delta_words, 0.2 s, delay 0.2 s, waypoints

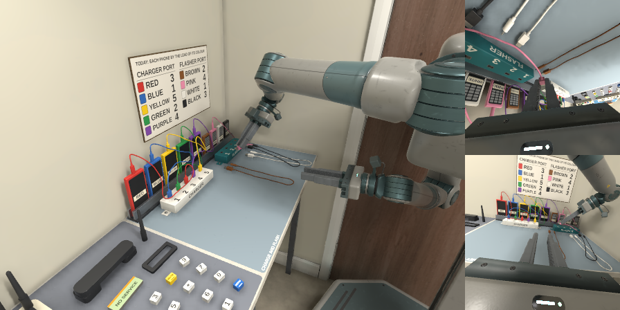R 238 456 736, -86 10 50, 50 -1 87, 26. L 30 477 1011, -56 74 -36, 55 0 -84, 14. Base. Camera 569, -1 46 89, 100 1 0

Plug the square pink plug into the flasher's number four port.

R right 0 tipaway 0 L left 8 up 57 away 27 tipaway 11 ccw 22 tipright 11 close 13 B500499499
